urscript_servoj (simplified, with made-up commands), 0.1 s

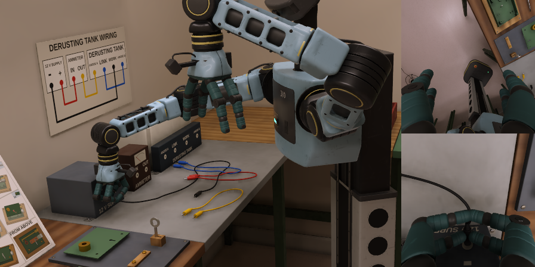R joints 79 22 -88 54 82 -82 -23, 599 -174 36, 1 0 -100, 57 82 0, 0, tips 19 -3 106, 19 6 107, -19 8 107, -19 -11 107. L joints 169 63 -134 99 -56 115 -35, 358 362 408, 0 0 -100, 43 -90 0, 112, tips 19 66 131, 19 -66 131, -19 -66 131, -19 66 131. Torso joints 682. Base. Camera 507 1359 664, -12 -96 -27, -99 14 -7
right: servoj([1.3736, 0.3801, -1.5322, 0.9340, 1.4384, -1.4281, -0.4001])
right: rq_move(255)
right: set_thumb([0.019, -0.003, 0.106])
right: set_index([0.019, 0.006, 0.107])
right: set_middle([-0.019, 0.008, 0.107])
right: set_ring([-0.019, -0.011, 0.107])
left: servoj([2.9449, 1.1046, -2.3372, 1.7193, -0.9761, 2.0122, -0.6074])
left: rq_move(0)
left: set_thumb([0.019, 0.066, 0.131])
left: set_index([0.019, -0.066, 0.131])
left: set_middle([-0.019, -0.066, 0.131])
left: set_ring([-0.019, 0.066, 0.131])
set_torso([0.682])
set_base([0.000, 0.000, 0.0000])

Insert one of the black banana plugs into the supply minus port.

right: servoj([1.3729, 0.3605, -1.5280, 0.8763, 1.4437, -1.4269, -0.4388])
right: set_thumb([0.019, 0.013, 0.090])
right: set_index([0.019, -0.017, 0.078])
right: set_middle([-0.019, -0.015, 0.079])
right: set_ring([-0.019, 0.014, 0.078])
left: servoj([2.9379, 1.0961, -2.3369, 1.7135, -0.9742, 2.0075, -0.6092])
set_base([0.000, 0.000, -0.0004])
